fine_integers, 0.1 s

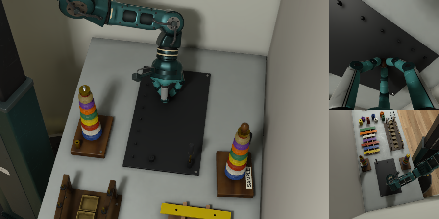R 225 -336 30, 0 0 -100, 93 37 0, 16, tips 0 -17 153, 12 7 154, -15 9 153. Base. Camera -667 -820 1332, 52 28 -81, 49 -87 1
22467,-33629,3005,17594,26001,-6,1608,0,-1743,15286,1238,715,15358,-1497,864,15322,0,0,0

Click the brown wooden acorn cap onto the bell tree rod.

22467,-33636,2996,17595,26005,-4,13,0,-1045,14941,180,139,14712,-397,264,14722,-6,0,-3
